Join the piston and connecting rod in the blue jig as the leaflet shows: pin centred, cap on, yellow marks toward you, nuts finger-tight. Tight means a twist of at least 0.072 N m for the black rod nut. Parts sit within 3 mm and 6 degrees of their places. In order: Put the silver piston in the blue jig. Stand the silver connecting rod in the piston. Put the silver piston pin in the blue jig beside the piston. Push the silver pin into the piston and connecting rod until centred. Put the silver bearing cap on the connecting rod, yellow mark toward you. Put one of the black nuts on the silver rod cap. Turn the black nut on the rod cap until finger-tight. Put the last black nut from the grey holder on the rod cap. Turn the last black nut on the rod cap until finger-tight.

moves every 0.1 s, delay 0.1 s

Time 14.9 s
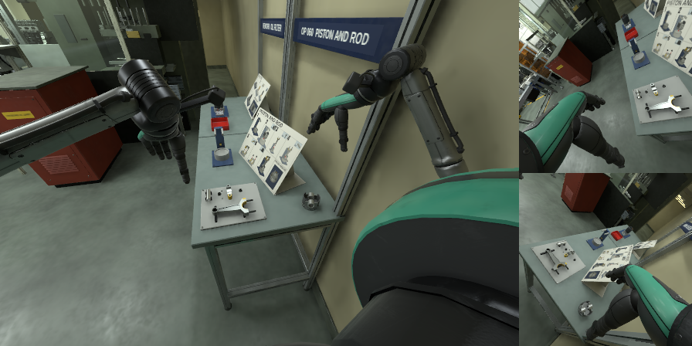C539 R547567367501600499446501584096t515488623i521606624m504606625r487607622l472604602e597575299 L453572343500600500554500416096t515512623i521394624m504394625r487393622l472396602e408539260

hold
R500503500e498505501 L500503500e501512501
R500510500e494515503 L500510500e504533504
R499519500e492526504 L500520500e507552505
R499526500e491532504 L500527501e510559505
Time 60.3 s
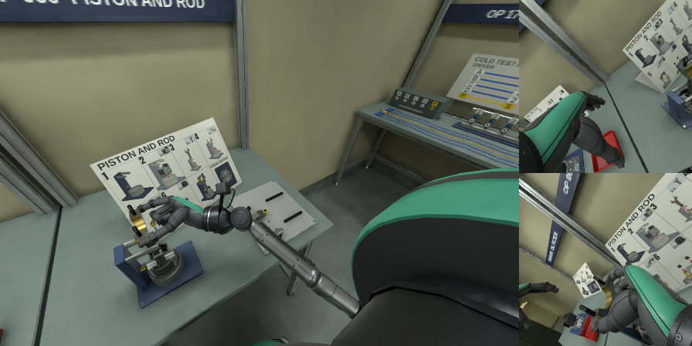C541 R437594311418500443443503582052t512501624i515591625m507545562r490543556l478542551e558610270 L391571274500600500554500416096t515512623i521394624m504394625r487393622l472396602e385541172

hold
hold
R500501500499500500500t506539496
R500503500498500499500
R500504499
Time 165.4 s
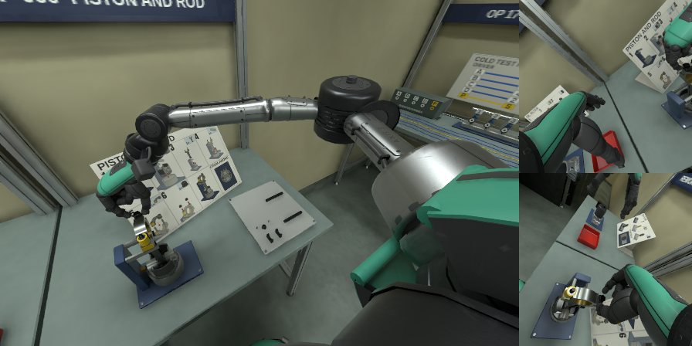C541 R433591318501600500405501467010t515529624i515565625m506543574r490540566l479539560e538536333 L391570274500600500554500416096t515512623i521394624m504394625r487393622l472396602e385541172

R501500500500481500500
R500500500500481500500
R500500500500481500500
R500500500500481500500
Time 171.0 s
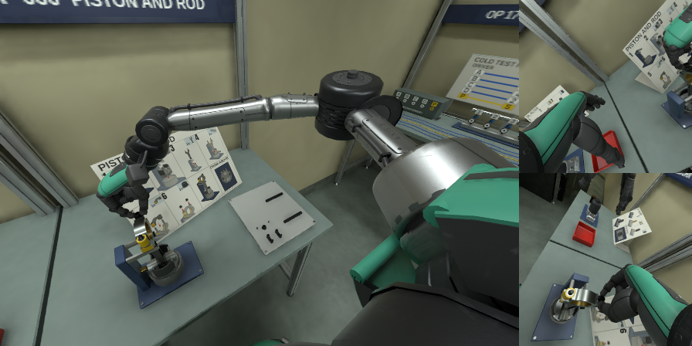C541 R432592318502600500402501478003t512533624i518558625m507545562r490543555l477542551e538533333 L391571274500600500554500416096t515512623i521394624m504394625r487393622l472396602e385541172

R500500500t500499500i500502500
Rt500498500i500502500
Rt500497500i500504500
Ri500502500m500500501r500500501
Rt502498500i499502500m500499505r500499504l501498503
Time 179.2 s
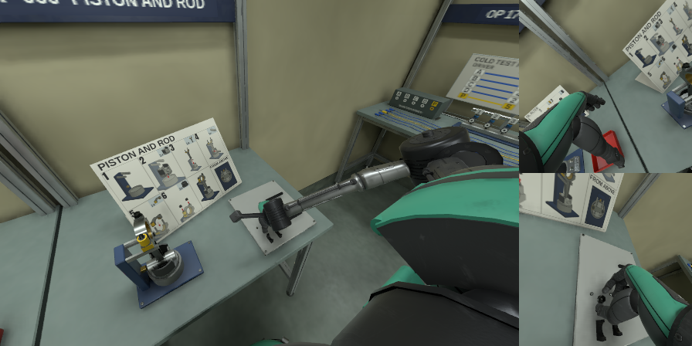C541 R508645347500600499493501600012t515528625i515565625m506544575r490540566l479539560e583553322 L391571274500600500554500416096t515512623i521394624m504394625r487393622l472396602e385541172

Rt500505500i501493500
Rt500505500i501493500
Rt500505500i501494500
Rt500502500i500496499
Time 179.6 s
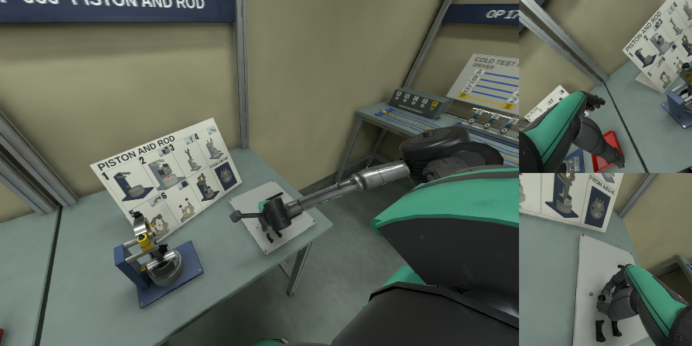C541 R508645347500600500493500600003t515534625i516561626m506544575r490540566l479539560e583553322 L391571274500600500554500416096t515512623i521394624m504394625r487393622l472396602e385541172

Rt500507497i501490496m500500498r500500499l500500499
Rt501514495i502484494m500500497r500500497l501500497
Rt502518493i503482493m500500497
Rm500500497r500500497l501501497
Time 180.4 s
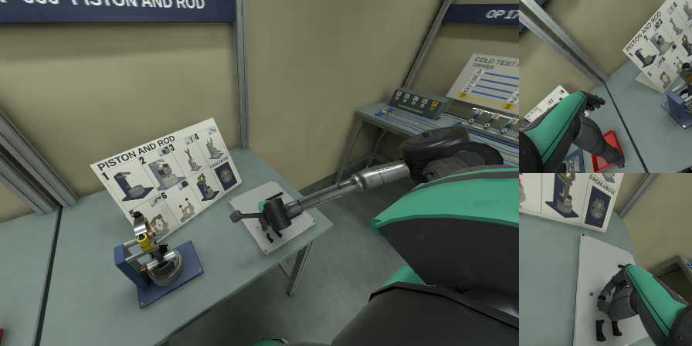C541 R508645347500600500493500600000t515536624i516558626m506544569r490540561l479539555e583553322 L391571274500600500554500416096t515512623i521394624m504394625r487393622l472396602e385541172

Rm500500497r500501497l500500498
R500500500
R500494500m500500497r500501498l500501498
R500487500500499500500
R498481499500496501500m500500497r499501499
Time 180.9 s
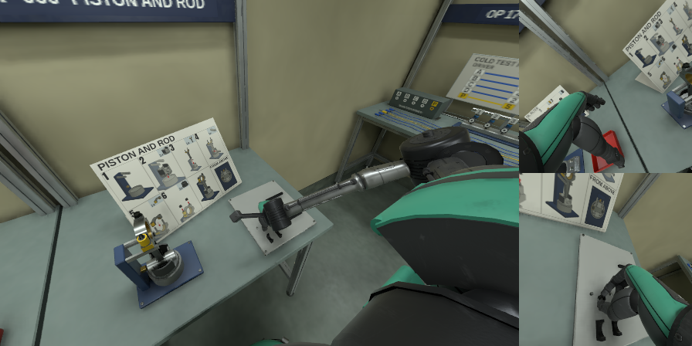C541 R508645347501600499493501600001t515536624i516558626m506545566r490541558l479540552e583553322 L391571274500600500554500416096t515512623i521394624m504394625r487393622l472396602e385541172

R496479498500492500500
R494478496500486500500r500501499l500501499
R493477496500482500500
R493477495500480500500
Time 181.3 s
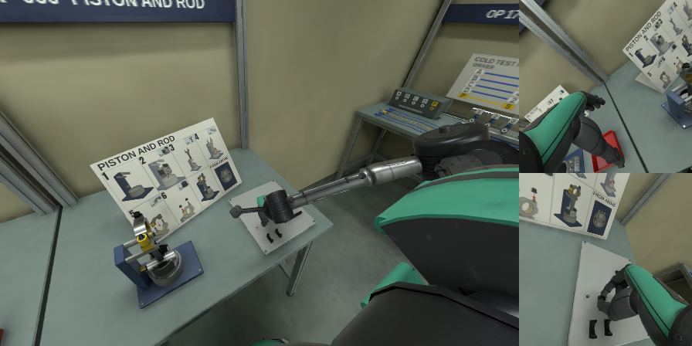C541 R506637346500600499482501598001t515536624i516558626m506545563r490542557l478541551e587550320 L391571274500600500554500416096t515512623i521394624m504394625r487393622l472396602e385541172

R493477495500480500500
R492477495500480500500
R492476495500479501500
R491477495499479500500
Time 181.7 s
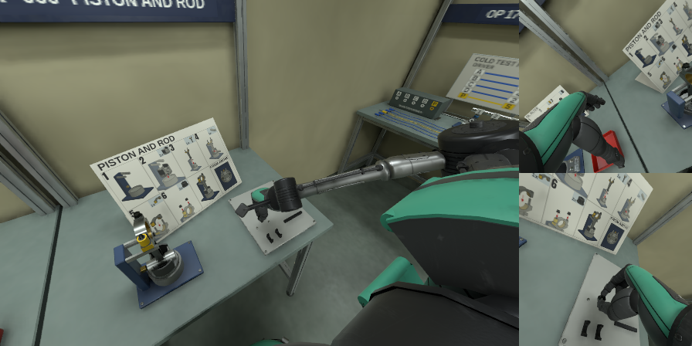C541 R503628345501600500456501590001t515536624i516558626m506545563r490542556l478541551e593546316 L391571274500600500554500416096t515512623i521394624m504394625r487393622l472396602e385541172

R491478494499480500500
R489479493500480500500
R489481492500480500500
R488482492500479500500
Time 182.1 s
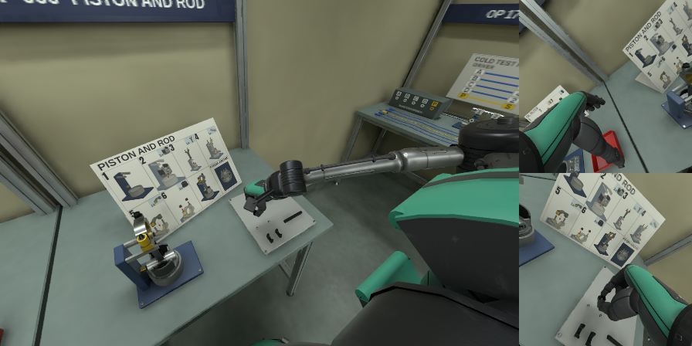C541 R500619342501600499432501574001t515536624i516558626m506545563r490542556l478541551e596543313 L391571274500600500554500416096t515512623i521394624m504394625r487393622l472396602e385541172

R487483491499480500500
R484484490499480501500e495495505
R483486489500480501500e493493507
R483486489500479500500
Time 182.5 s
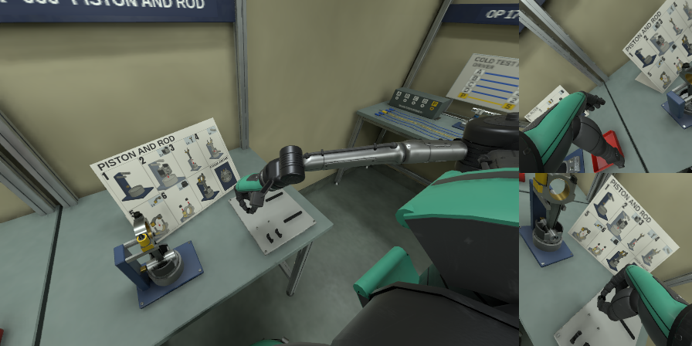C541 R494612338501600499415501552001t515536624i516558626m506545563r490542556l478541551e596542314 L391571274500600500554500416096t515512623i521394624m504394625r487393622l472396602e385541172

R483487489500479500500
R482487488500480500500
R482487488500480500500
R482487488499480500500
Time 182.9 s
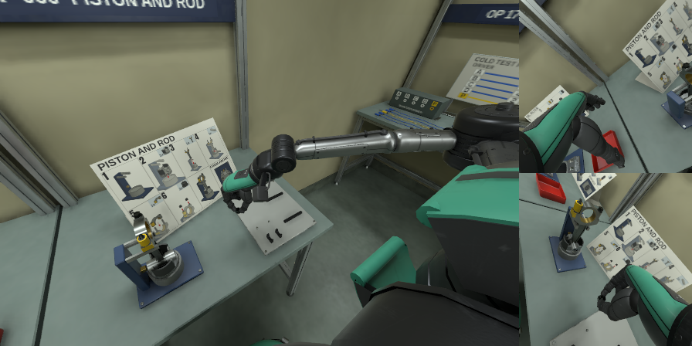C541 R487607334501600499403501526001t515536624i516558626m506545563r490542556l478541551e592539317 L391571274500600500554500416096t515512623i521394624m504394625r487393622l472396602e385541172

R482487489499479500500
R483487489500479500500
R483487488500480500500
R483487488500480500500
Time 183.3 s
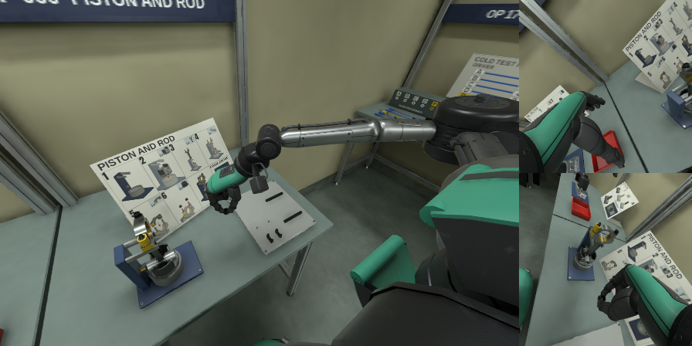C541 R480602329501600499400501497001t515536624i516558626m506545563r490542556l478541551e585538322 L391571274500600500554500416096t515512623i521394624m504394625r487393622l472396602e385541172

R482487488500480500500
R482487488500480500500
R482487488499480500500t503518494r499501500
R482487489499479500500e475496510
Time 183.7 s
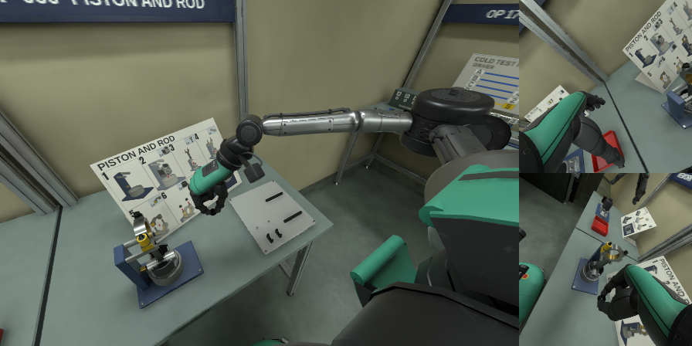C541 R473597325502600500405502470001t515536624i516558626m506545563r490542556l478541551e577537327 L391571274500600500554500416096t515512623i521394624m504394625r487393622l472396602e385541172

R482487489500479500500e472495510
R482486488500480501500
R483489487500480500500
R482485488500480500500
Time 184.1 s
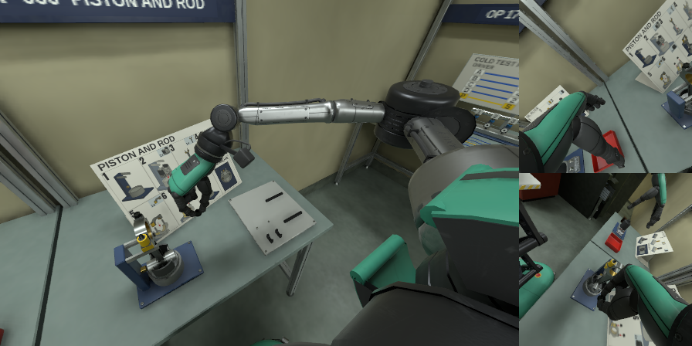C541 R466591320502600499417501444001t515536624i516558626m506545563r490543556l478541551e566535331 L391571274500600500554499416096t515512623i521394624m504394625r487393622l472396602e385541172

R483487489500480500500
R483489489499480500500
R483491489499480500500
R482493488500480500500e466496501
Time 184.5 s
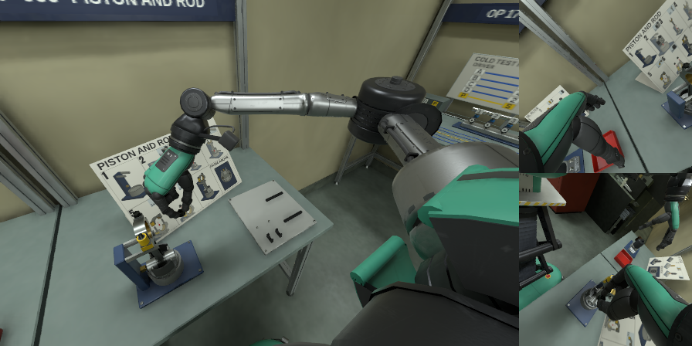C541 R459586316501600499436501423001t515536624i516558626m506545563r490543556l478541551e554535333 L391570274500600500554500416096t515512623i521394624m504394625r487393622l472396602e385541172

R481495487500480500500
R480497487500480500500
R480502486500480500500
R479503487501480500500
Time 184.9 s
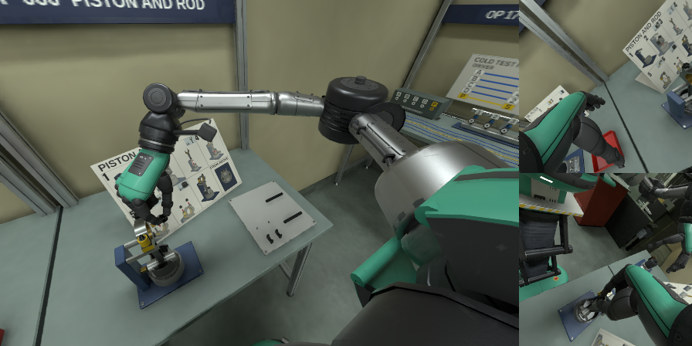C541 R451585311502600499460500408001t515536624i516558626m506545563r490543556l478541551e539536333 L391571274500600500554500416096t515512623i521394624m504394625r487393622l472396602e385541172

R480505488501480500500
R484505490500484500500
R488503492500488500500
R493501495500493500500
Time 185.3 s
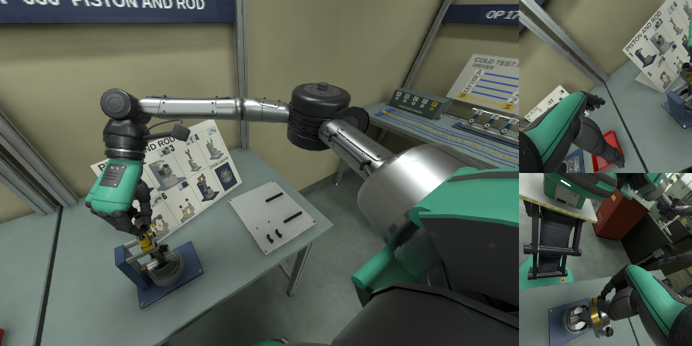C541 R443586306502600500486500401001t515536624i516558626m506545563r490543556l478541551e525538330 L391571274500600500554500416096t515512623i521394624m504394625r487393622l472396602e385541172

R497500497500496500500
hold
R500500500
hold
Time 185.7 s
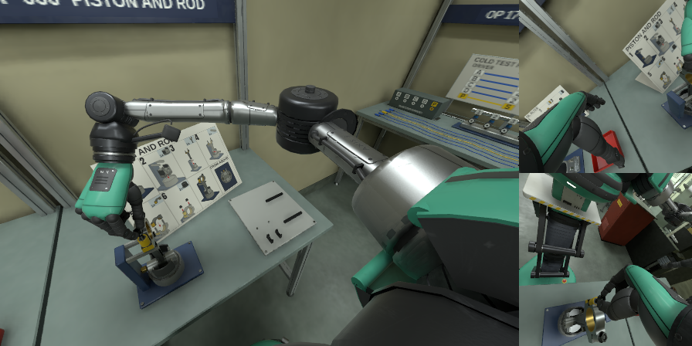C541 R441587305502600500493500400001t515536624i516558626m506545563r490543556l478541551e521538329 L391571274500600500554500416096t515512623i521394624m504394625r487393622l472396602e385541172

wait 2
R500503500501500500500
R500505499
R500506499e499499500
R500505500
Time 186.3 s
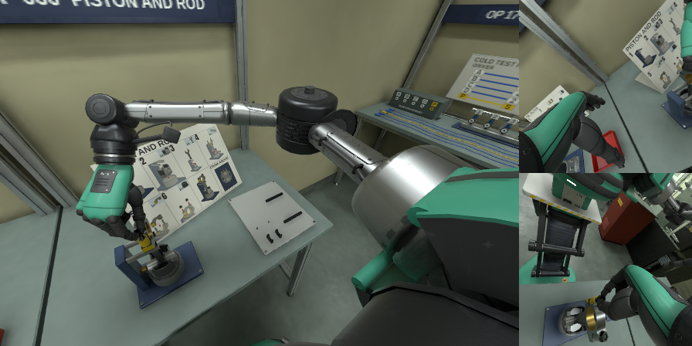C541 R441588305502600501493501400001t515536624i516558626m506545563r490543556l478541551e520539329 L391571274500600500554500416096t515512623i521394624m504394625r487393622l472396602e385541172

R500505500
R500505500
R500504500
R500502500500501500500
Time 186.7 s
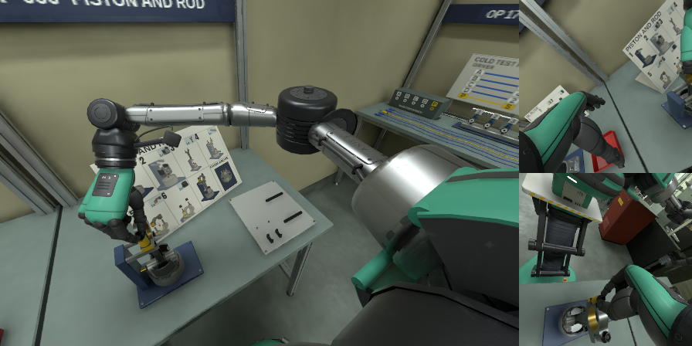C541 R441590305502600501493501400001t515536624i516558626m506545563r490543556l478541551e520538329 L391571274500600500554500416096t515512623i521394624m504394625r487393622l472396602e385541172

R500501500500508500500
R500501500500519500500
R501501501501534501500e533495510
R501501500501545501500
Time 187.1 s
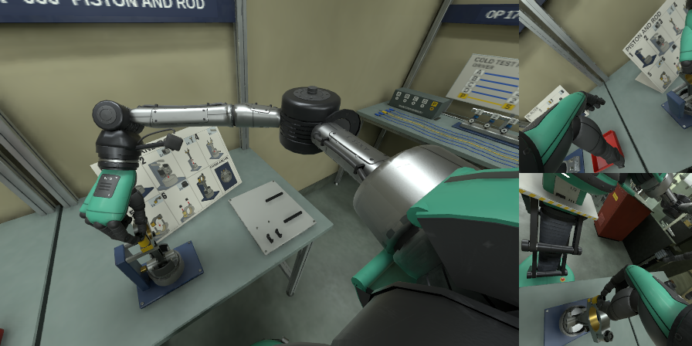C541 R441590305502600501482501402001t515536624i516558626m506545563r490543556l478541551e523539330 L391571274500600500554500416096t515512623i521394624m504394625r487393622l472396602e385541172

R501501501500552501500e543485508
R500501500499553501500
R500500500500550501500e529471501
R500501500500546501500e518463496
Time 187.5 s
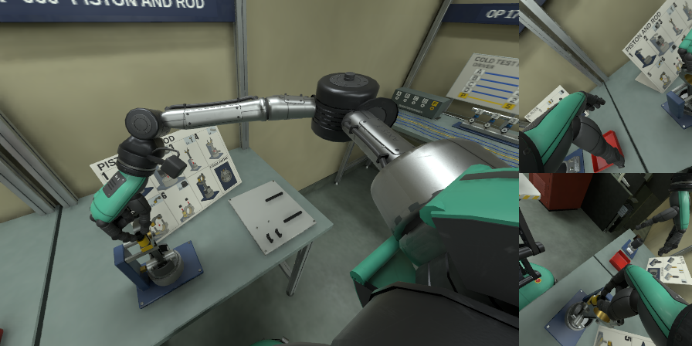C541 R441590305502600501425502434001t515536624i516558626m506545563r490543556l478541551e538533333 L391571274500600500554500416096t515512623i521394624m504394625r487393622l472396602e385541172

R500500500500543501500
R500500500500541501500
R500501500500540501500e497485496
R500500501500542501500
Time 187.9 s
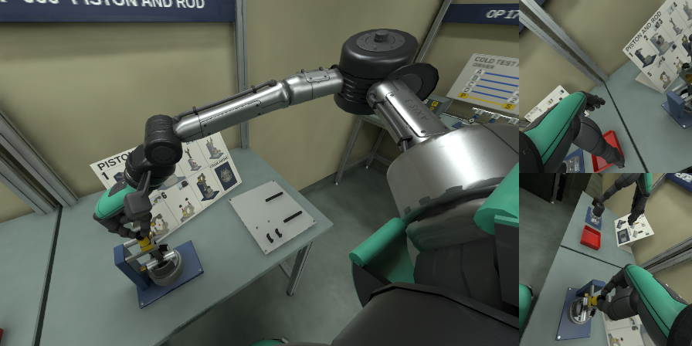C541 R441590305502600500401502488001t515536624i516558626m506545563r490543556l478541551e543519331 L391571274500600500554500416096t515512623i521394624m504394625r487393622l472396602e385541172

R499500501500546501500
R499500501500550500500
R499500500500552500500e461492491
R499500500500553500500
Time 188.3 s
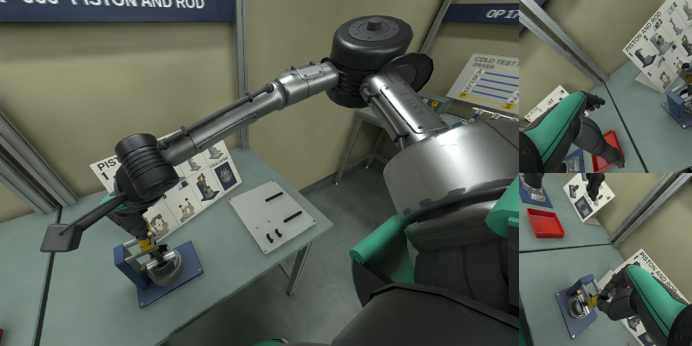C541 R441590305500600500412501548001t515536624i516558626m506545563r490543556l478541551e537517329 L391571274500600500554500416096t515512623i521394624m504394625r487393622l472396602e385541172

R499500501501554500500
R500500500500554500500e451501482
R500500500500554499500
R500500500500547499500
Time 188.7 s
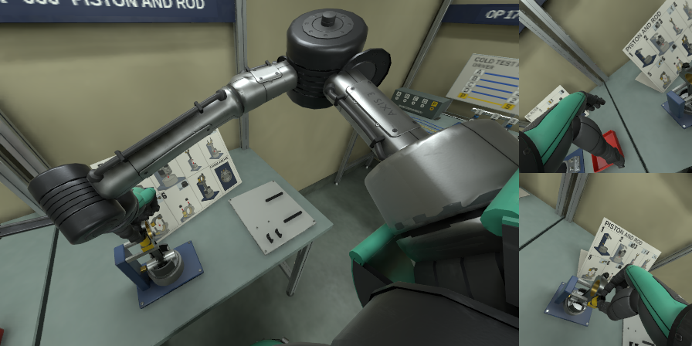C541 R441590305499600500467500594001t515535624i516558625m506545563r490543556l478541551e519515325 L391571274500600500554500416096t515512623i521394624m504394625r487393622l472396602e385541172

R500500500500535499500
R500500500500522499500
R501500500500511499500
hold
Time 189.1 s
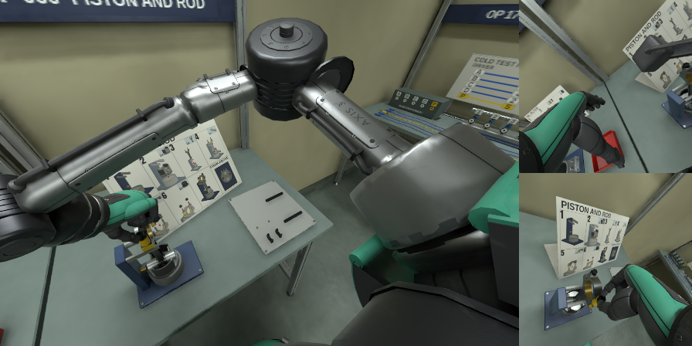C541 R441590305499600501517499599001t514535624i516558625m506545563r490543556l478541551e508518320 L391571274500600500554500416096t515512623i521394624m504394625r487393622l472396602e385541172

hold
Rt504517494i503485495
Rt501508498i501493498
R500499500t500499500i499500500
R500499500500495500500i499501500
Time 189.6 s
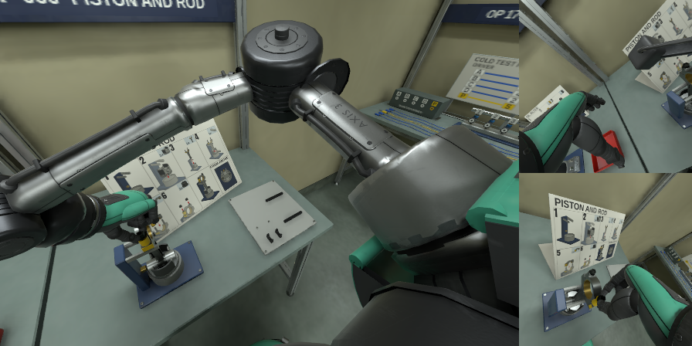C541 R441590305500600501520499598002t515535625i516558626m506545563r490543556l478541551e507519319 L391571274500600500554500416096t515512623i521394624m504394625r487393622l472396602e385541172

R500499500500487500500t500499500i500501500e508494503
R500500500500471500500t500498500i500502500
R500500500500457500500t500497499i500503499e532490514
R501500500500448500500t500495499i499505499m500498503r500500503l501498502
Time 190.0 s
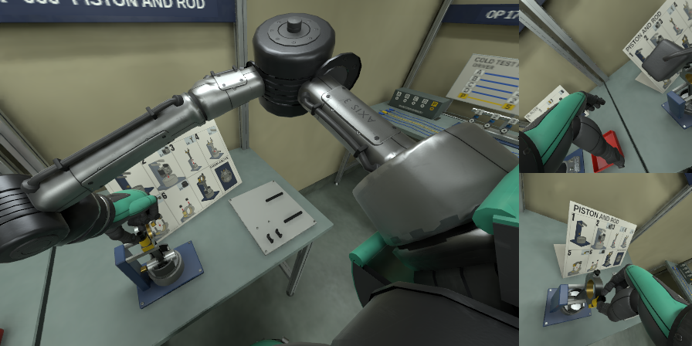C541 R441590305500600501493499600005t514532625i516560626m506545563r490543556l478541551e511517321 L391571274500600500554500416096t515512623i521394624m504394625r487393622l472396602e386541172

R501499500500447500500t500497500m500499507r500500504l501498505
R500499500500447499500i499502500m500500505r500499503l500499504e547501516
R500500500500447499500m500500503r500498506l500499503
R500500500499446500500i500499500m500500502l500500502e543506510
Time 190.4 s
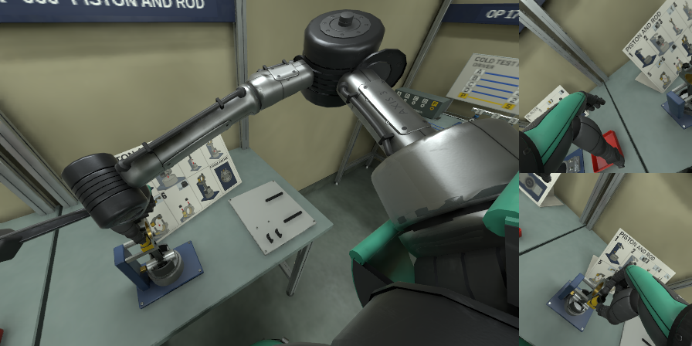C541 R441590305501600501429500570011t514529624i515565625m506543568r490542560l478540555e527515327 L391571274500600500554500416096t515512623i521394624m504394625r487393622l472396602e385540172

R501500499499447500500m500500502r500500503
R500499500499452501500m500500502r500500502l501500502e524501503
R500499500499457501500m500500502
R499499501499459501500m500500502l500500502
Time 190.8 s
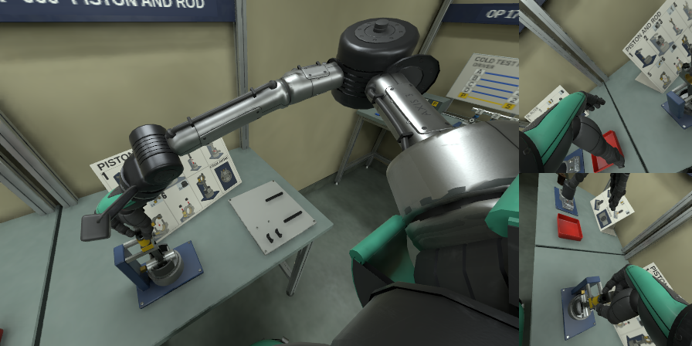C541 R441590304502600501400502508010t514529625i515565625m506543570r490541565l479539557e541517330 L391571274500600500554500416096t515512623i521394624m504394625r487393622l472396602e385541172

R499500500499460500500m500500502r500499501l500500502e505536509
R500500501499459500500m500500502e498551509
R501500501499456499500m500500502e490551506
R501500501499451499500m500501502
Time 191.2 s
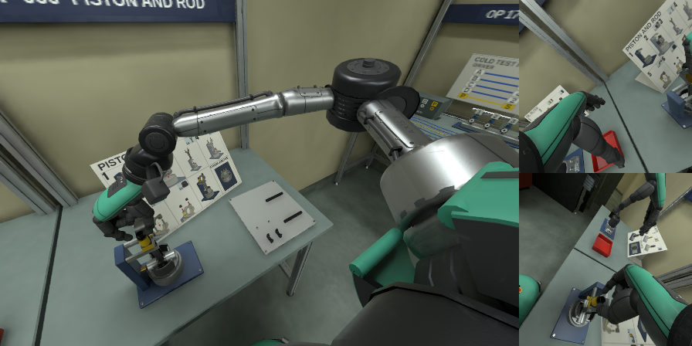C541 R441590305502600500412502453010t514529625i515565625m507543572r490540566l478539559e543529333 L391571274500600500554500416096t515512623i521394624m504394625r487393622l472396602e385541172

R500500499500447500500
R499500499500446500500e458514492
R500500499500455500500
R500500499500468499500
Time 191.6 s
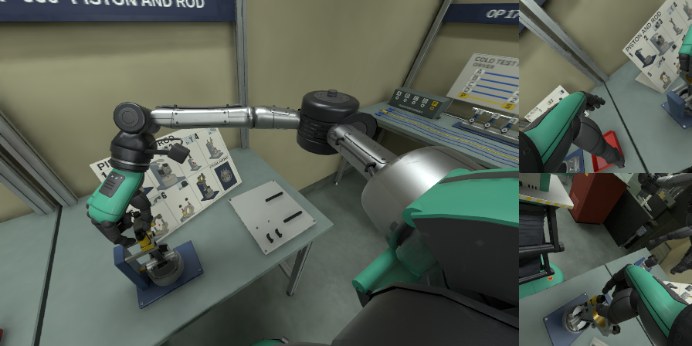C541 R441590304501600501464501407010t514529625i515564625m507543574r490540566l478539560e531541332 L391571274500600500554500416096t515512623i521394624m504394625r487393622l472396602e385541172

R501501500500482499500
R500500500500491499500
hold
hold
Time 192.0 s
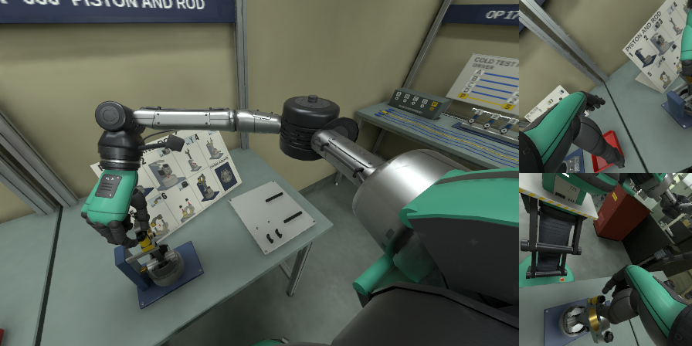C541 R441590305502600500487500401010t514529625i515564625m507544574r490540566l478539560e523542329 L391571274500600500554500416096t515512623i521394624m504394625r487393622l472396602e385541172

hold
R500500500t501502500
Rt501506500i501496500
R500500500501501500500
R500500500500503500500t500505500i500496500
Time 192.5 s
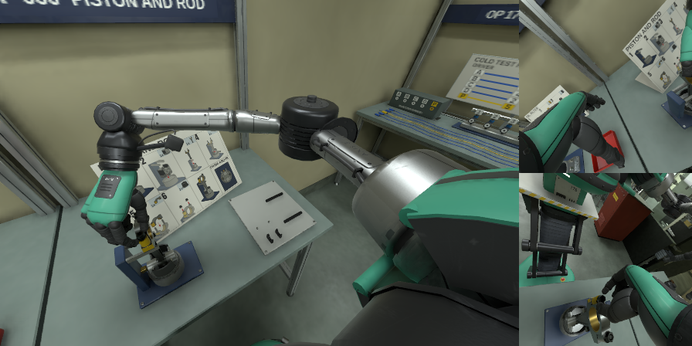C541 R441591305502600501487501401006t515532625i516563625m507544574r490540566l478539560e522542329 L391571274500600500554500416096t515512623i521394624m504394625r487393622l472396602e385541172

R500500500500510500500t500505500i500496500e508496503
R500500500500520500500t500500499i500496500
R500500500501536500500t500502499i500498500
R501500500501549501500t501508498i501494498m500500499r500500499l501500499e541490509
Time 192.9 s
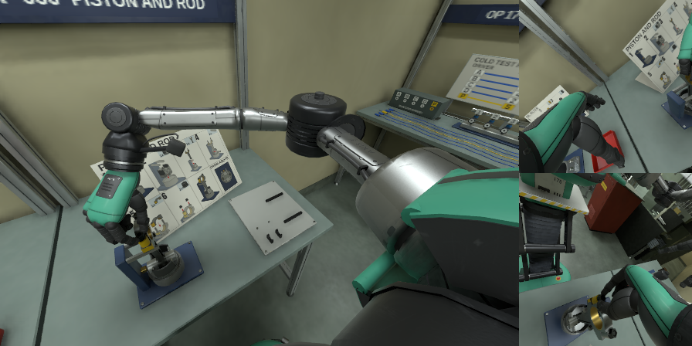C541 R441591305503600501468502405003t515534625i516559626m507544574r490540566l478539560e526541330 L391571274500600500554500416096t515512623i521394624m504394625r487393622l472396602e385541172

R501499500500554501500t502516495i502488495m500500497r500500497l501500497
R501499500500553502500t503520493i503484493e534470503
R500499500500550502500i503484494m500500497r500500497l501500497
R500498500500546502500m500500497r500500497l501501497
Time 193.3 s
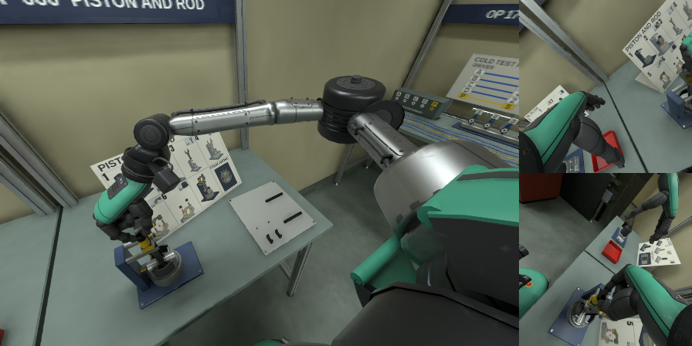C541 R441591305503600501413502451000t514536624i516559625m507544572r490540563l479539557e540535333 L391571274500600500554499416096t515512623i521394624m504394625r487393622l472396602e385541171

R499498499500543501500t503517494m500500497e504468495
R500499499501542500500m500500497r500500497l500500498
R500499500501543500500m500500497r500501497l500500498
R500499500501546501500e481486495
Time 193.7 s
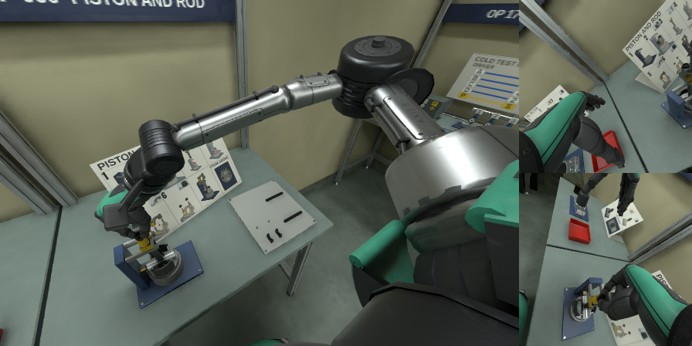C541 R441591305502600500400502508000t514537624i517559625m507544568r490540560l479540554e543522331 L391571274500600500554500416096t515512623i521394624m504394625r487393622l472396602e385541172

R500499500501551501500m500500497r500501497l500501498
R499498500501556500500
R499498500501559500500m500500497r500501498l500501499e449493486
R499498501502560500500
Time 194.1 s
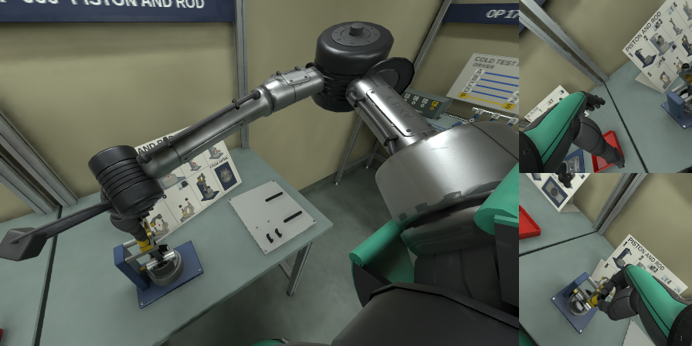C541 R441590305501600499430501572000t515537624i517559625m507544565r490541557l478541552e533518329 L391571274500600500554500416096t515512623i521394624m504394625r487393622l472396602e385541172

R500498501502560500500e448499480
R500498500502556500500t504517494m500501499r499502499l500501499
R500498500501543499500
R500499501501528499500
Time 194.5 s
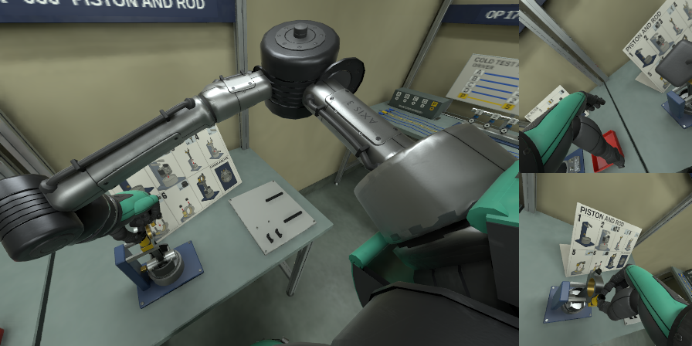C541 R441591305499600501501499600001t515536624i517559625m507545563r490543556l478542551e513518323 L391571274500600500554500416096t515512623i521394624m504394625r487393622l472396602e385541172

R500498501501515499500
R500498501
R500498501500502499500
hold
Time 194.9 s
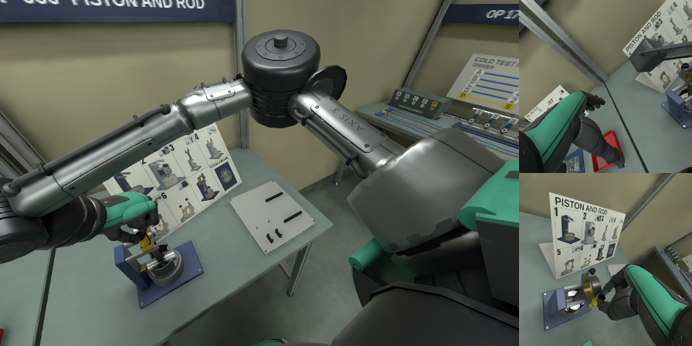C541 R441590305500600501520499598001t515536624i517558625m507545563r490543556l478542551e507521320 L391571274500600500554500416096t515512623i521394624m504394625r487393622l472396602e385541172

hold
Rt502511496i501490496
R499498501500499500500t500503499i500498499
R499498501500494500500t500499500i500501500
R500498501500486500500t500499500i500502500
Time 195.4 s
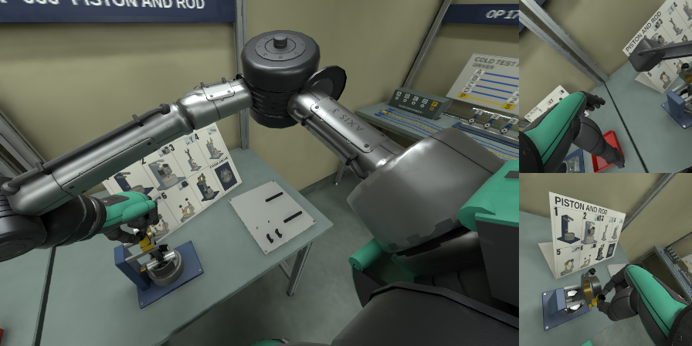C541 R441590305501600501519499598003t514534624i516559625m507545563r489543556l478542551e507521320 L391571274500600500554500416096t515512623i521394624m504394625r487393622l472396602e385541172

R500498500500471500500t501499500i500502500e521489509
R500499500500457500500t501498500i500503500
R501500500500449500500t501497500i500504500
R501500500499447499500i500502500e546499518
